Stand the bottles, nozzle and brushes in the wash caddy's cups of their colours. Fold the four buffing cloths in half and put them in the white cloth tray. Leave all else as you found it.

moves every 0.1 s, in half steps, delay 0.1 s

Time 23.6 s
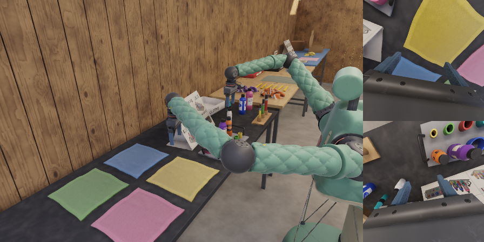C523 R578643646500600500440500420068e696582693 L484652540500600500468500405110e544612429

R550498592502500499503
R550496592e550548522
R550496592502500499503e547552522
R549496590e545550518
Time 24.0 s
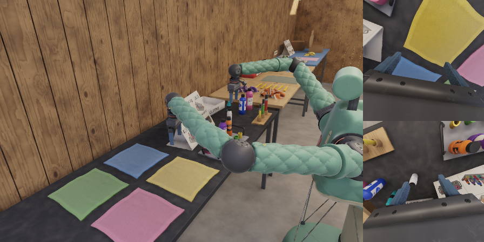C523 R588643665500600500440500420074e710592698 L484652540500600500468500405110e544613429

R549496590e543546515
R549496590e539546513
R550496592
R549498590
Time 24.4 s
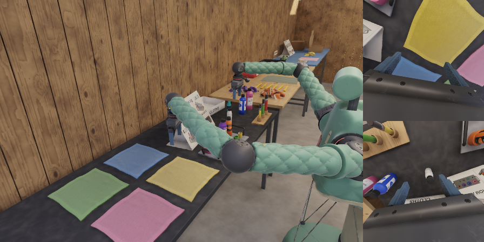C523 R598643684500600500440500420077e722604702 L484652540500600500468500405110e544613429

R550496592
R550496592
R549496590
R549496590
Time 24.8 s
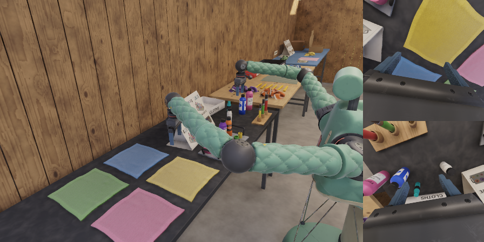C523 R607643704500600500440500420077e732614704 L484652540500600500468500405110e544613429

R549500587e515538505
R543520577
R535548565
R522574538
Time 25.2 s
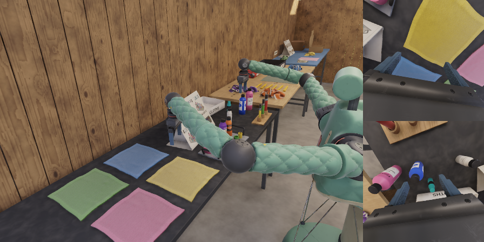C523 R617645722500600500440500420077e738624705 L484652540500600500468500405110e544613429

R510590512
R502584499
R501572497
R501550497
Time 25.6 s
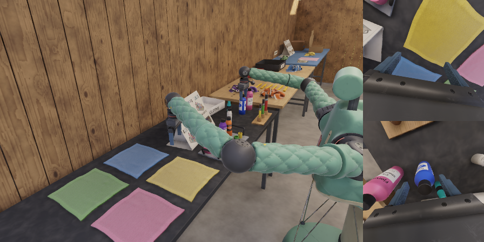C523 R620663727500600500440500420077e742633705 L484652540500600500468500405110e544613429

R502536496
R502518496
hold
hold
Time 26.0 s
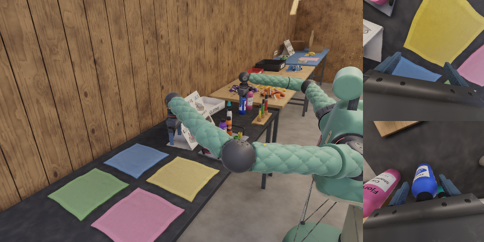C523 R620671727500600500440501420077e743636705 L484652540500600500468500405110e544613429

R501496497500500500493
hold
hold
R503496498500500500493
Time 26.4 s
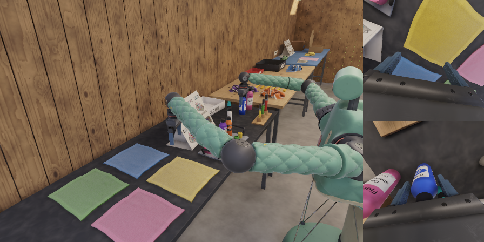C523 R619671727500600500440500420070e743636705 L484652540500600500468500405110e544613429

hold
R501494497500500500493
R501494497
R502496499500500500493
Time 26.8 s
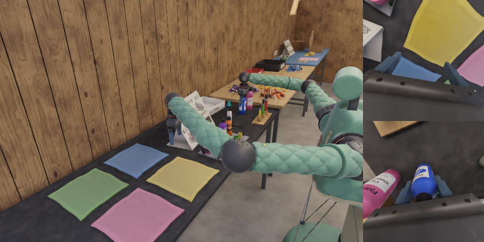C523 R619671727500600500440500420056e743636705 L484652540500600500468500405110e544613429

hold
R503498498
hold
R503498498501500502493
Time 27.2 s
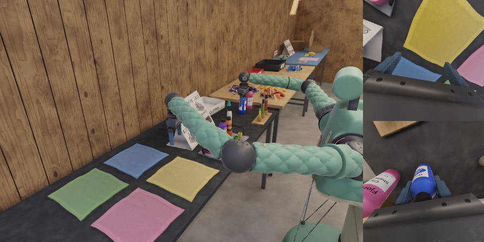C523 R619671727500600500440500420054e743636705 L484652540500600500468500405110e544613429

R502498499500500500504
R502498499502500499500
hold
hold
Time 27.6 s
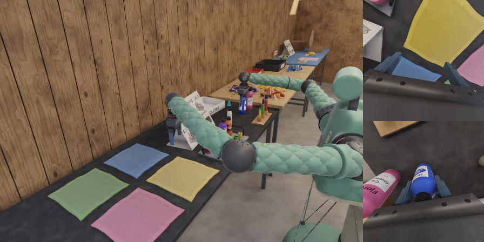C523 R619671727500600500440500420054e743636705 L484651540500600500468500405110e544613429

hold
R503484498
R502466499
R501444497
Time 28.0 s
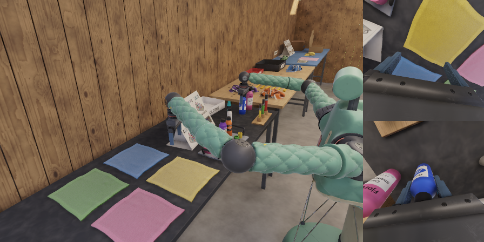C523 R620670727500600500440501420054e743636705 L484652540500600500468500405110e544613429

R501424494
R501406494
R502394496e474448500
R497390492e471446500
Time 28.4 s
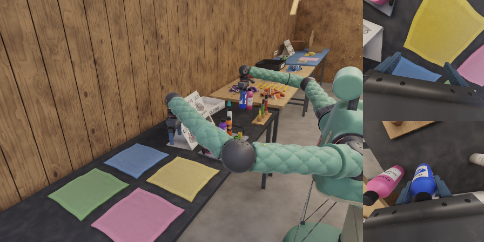C523 R619655727500600501440501420054e741631705 L484652540500600500468500405110e544613429

R494396483e470440498
R483404463
R474418441
R465444420
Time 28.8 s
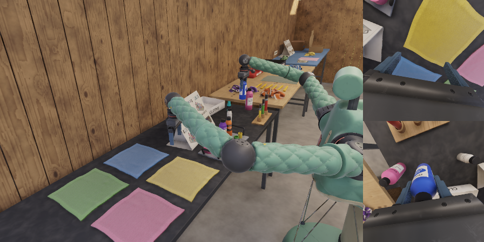C523 R617635722500600501440501420054e737621704 L484652540500600500468500405110e544613429

R459464410
R458480408
R457486407e455452493
R456488402498500501500
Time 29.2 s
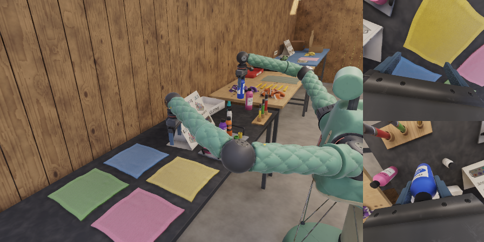C523 R608629704501600501440501420054e731609703 L484652540500600500468500405110e544613429

R456490402
R455488401
R454488403
R454486403e439444482
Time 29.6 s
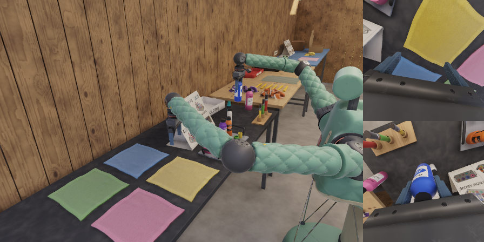C523 R599627685500600500440501420054e723599701 L484652540500600500468500405110e544613429

R455488405e436450482
R454488403e432448480
R455488405e432446475
R456488402e428446473
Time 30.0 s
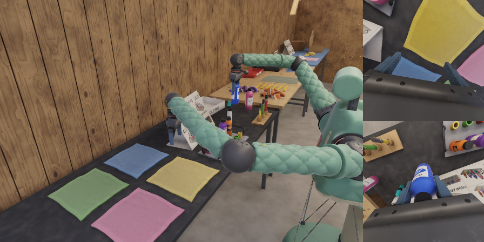C523 R589626665500600500440501420054e712588697 L484652540500600500468500405110e544613429

R456488402e426448469
R454488403e423448466
R451490405e420452464
R449492407e416456462
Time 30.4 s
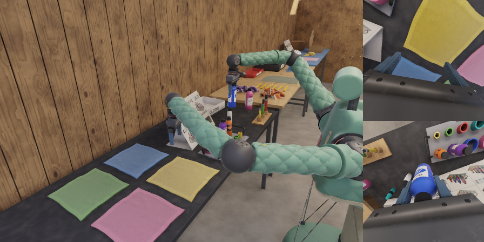C523 R579624646500600500440501420054e700577691 L484652540500600500468500405110e544612429

R448492408e414458458
R449494409e414462455
R446494409e412464452
R447494410e410468449
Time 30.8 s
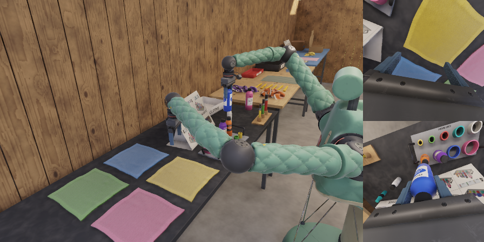C523 R568624627500600500440501420054e685568682 L484652540500600500468500405110e544612429

R447494410e410472446
R446496409e402494456
R445496407e397510462
R445504412e399508458
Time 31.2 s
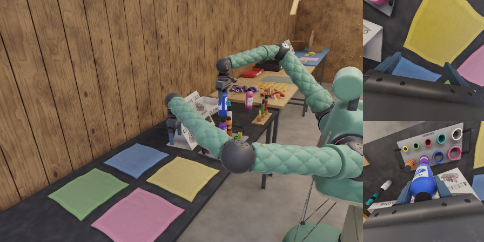C523 R557624608500600501440501420054e669562672 L484652539500600500468500405110e544612429

R450514418e407508455
R462542434e417530475
R478572459e429554501
R493592485e447558513
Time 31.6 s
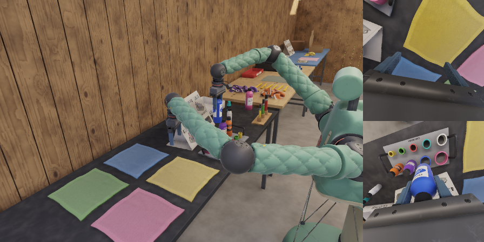C523 R547630593500600501440501420054e653563665 L484652539500600500468500405110e544612429

R499598498e461550513
R504588502e469542511
R503570501e471536507
R503550501
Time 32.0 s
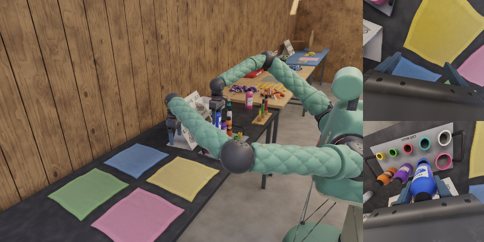C523 R546650592500600500440500420054e646572668 L484652540500600500468500405110e544612429

R503536501
R503514501
R503502501
hold
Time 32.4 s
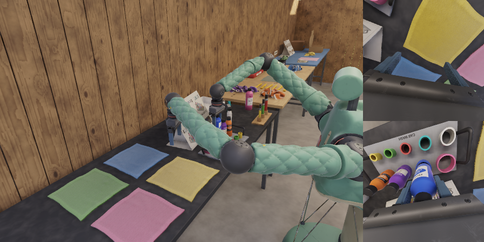C523 R546657592500600500440500420054e644575669 L484652539500600500468500405110e544612429

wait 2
R502496499
R503500501
R504506500
R504508500
R502508499
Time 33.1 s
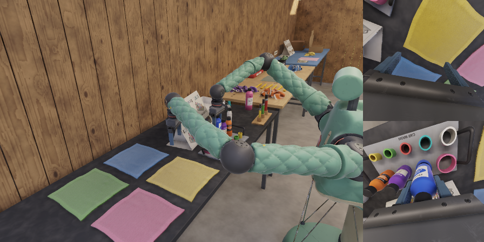C523 R547659592500600500440500420054e644575669 L484652539500600500468500405110e544612429

R502506499
R503506501
R504506500
R504506500
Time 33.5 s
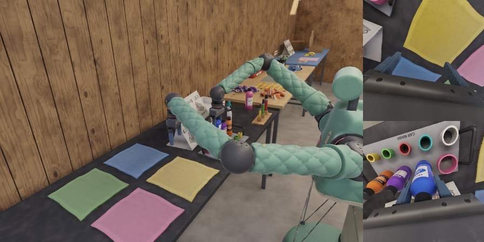C523 R547661592500600500440500420054e643576669 L484652539500600500468500405110e544612429

R502506499
R502508499
R502508499
R503506501
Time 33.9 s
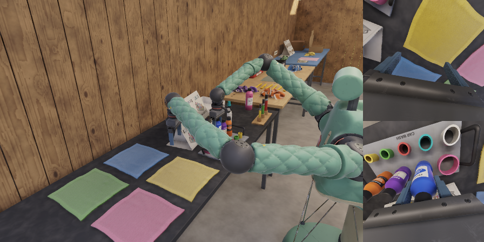C523 R547664592500600500440500420054e643577669 L484652539500600500468500405110e544612429

R503506501
R502506499
R502508499e482520502
R500506500
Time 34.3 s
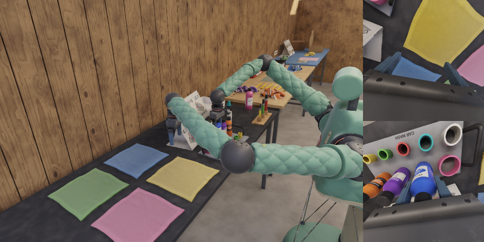C523 R547666592500600500440500420054e642578669 L484652539500600500468500405110e544612429

R503508501
R503508501
R503508501
hold
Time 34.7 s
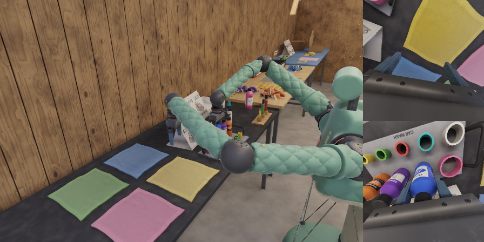C523 R547668592500600500440500420054e641579670 L484652539500600500468500405110e544612429

R502504499
hold
R503496501
hold
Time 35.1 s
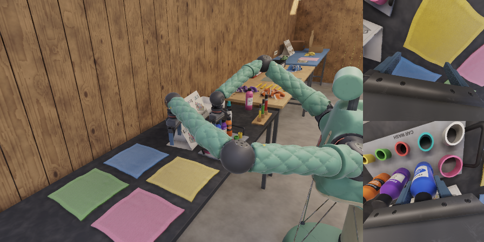C523 R547668592500600500440501420054e641579669 L484652539500600500468500405110e544612429

hold
hold
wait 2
R502498499500500500512
hold
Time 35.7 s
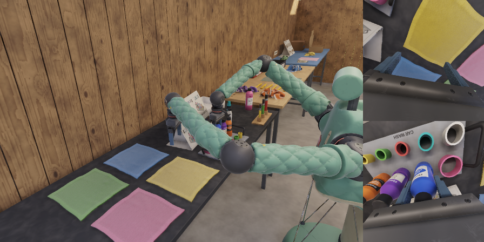C523 R547668592500600500440500420054e641579670 L484652539500600500468500405110e544612429

hold
hold
hold
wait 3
R503482501
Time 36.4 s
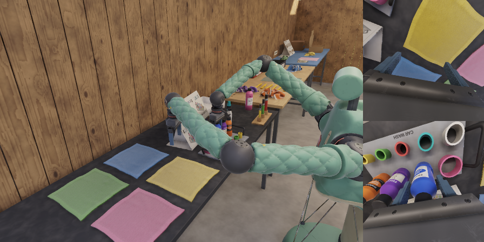C523 R547668592500600500440500420066e641579670 L484652539500600500468500405110e544612429

R503466501
R503444501
R502430499
R502408499e506480491
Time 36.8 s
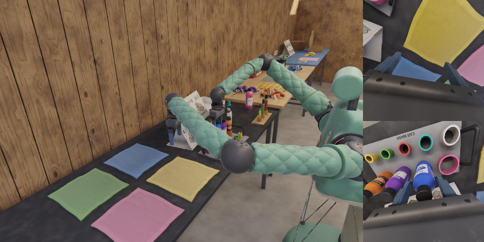C523 R547661592500600500440500420066e643577669 L484652539500600500468500405110e544612429

R504398502e510480493
R513402520e523482502
R526416540e536490515
R541446567e552506536
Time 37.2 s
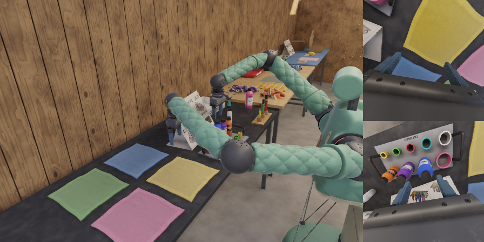C523 R548641594500600500440500420066e648571669 L484652539500600500468500405110e544612429

R551478586e560522549
R557496596500502500500e567532556
R556498595500502500503e565534553
R558496594e566536550
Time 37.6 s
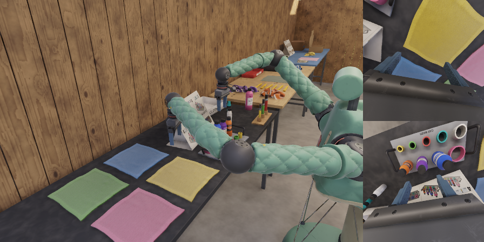C523 R558637612500600500439500420066e663573678 L484652540500600500468500405110e544612429

R557498592500500500505e565538546
R557498592e565540542
R554496591502500499503e563540538
R554496591e560542535
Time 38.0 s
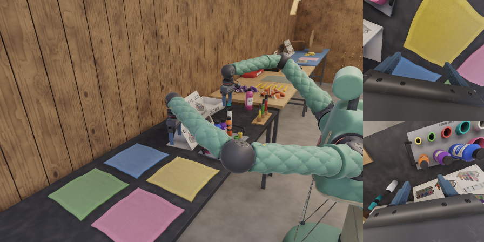C523 R570637632499600499439499420074e681580689 L484652540500600500468500405110e544612429

R554498591e562544534
R556496590e563546531
R556496590500500500505
R557498592
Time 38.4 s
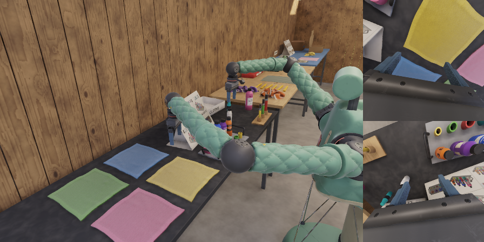C523 R581637651499600500439499421079e697590697 L484652540500600500468500405110e544612429

R557496592502500499503
R555496588e552548519
R553496590502500499503e547552517
R556498595
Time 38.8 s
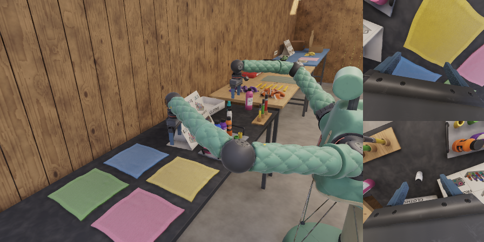C523 R592637671499600500439499420085e712600701 L484651540500600500468500405110e544612429

R555496593
R557496592
R556496590
R557496592e538550507
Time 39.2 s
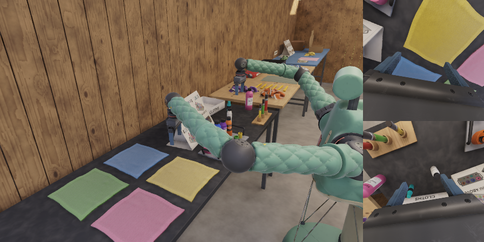C523 R604637690500600500439499420085e725611704 L484652540500600500468500405110e544612429

R556496595
R555496593
R554494591
R556494590
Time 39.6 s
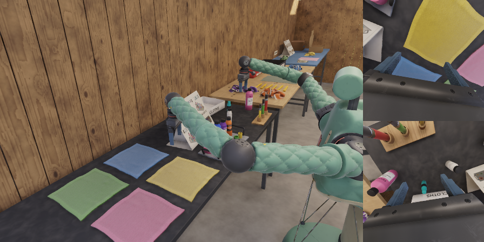C523 R615637710500600499439499420085e734622705 L484652540500600500468500405110e544612429

R556496590
R553496590
R555496593
R555494593
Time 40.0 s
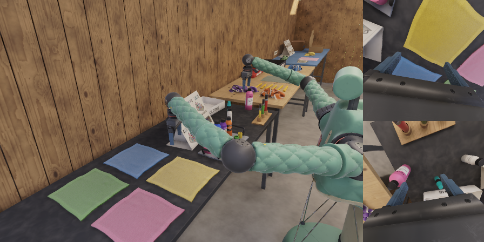C523 R626637729500600499439499420085e740629705 L484651540500600500468500405110e544613429

R556498590
R551516583
R544540572
R526570540
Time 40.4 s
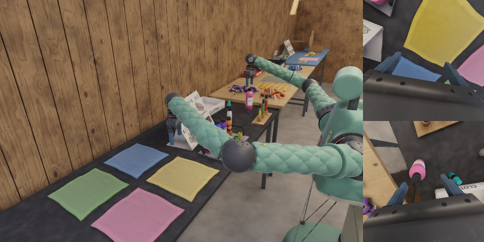C523 R637640748500600499439499421085e744635704 L484652540500600500468500405110e544613429

R510590515
R503588501
R501574497
R502554496
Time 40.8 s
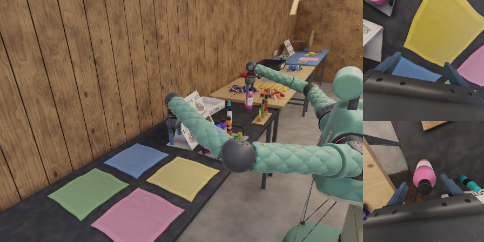C523 R639658752500600500439500420085e748644704 L484652540500600500468500405110e544613429

R502538496
R502518496
hold
hold
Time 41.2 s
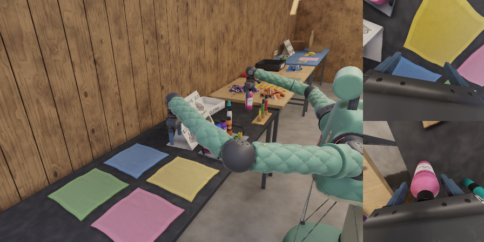C523 R639665752500600500439500421085e750648703 L484652540500600500468500405110e544613429

R501496497500500500492
hold
hold
R501496497501500502492
hold
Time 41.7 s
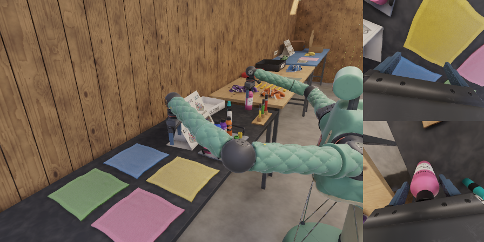C523 R639665752500600500439500421069e750648703 L484652540500600500468500405110e544613429

R502496496500500500492
hold
R502496499500500500492
hold
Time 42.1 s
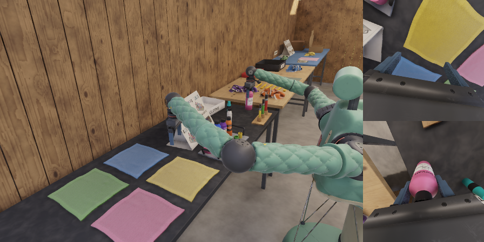C523 R639665752500600500439500421060e750648703 L484652540500600500468500405110e544613429

hold
hold
R502496496500500500492
hold
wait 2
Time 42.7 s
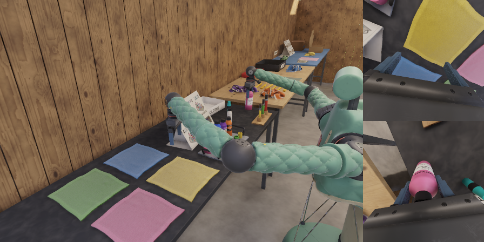C523 R639665752499600500439500421060e750648703 L484652540500600500468500405110e544613429

hold
R502494496
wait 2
R502480496
R502462496
R501440497
R500422496
